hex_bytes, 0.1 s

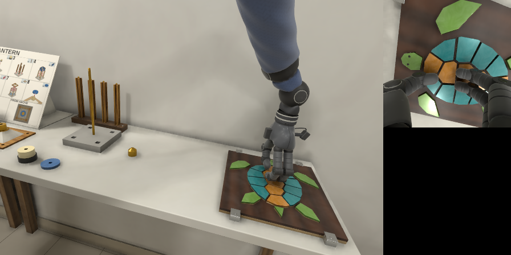R 297 382 591, 0 100 0, 1 0 -100, 34, tips 0 -30 159, 15 27 161, -15 27 160. Base. Camera 409, 5 39 92, 99 -11 0

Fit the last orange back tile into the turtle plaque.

800800800800800800BD7800800800800800800800800800800800800
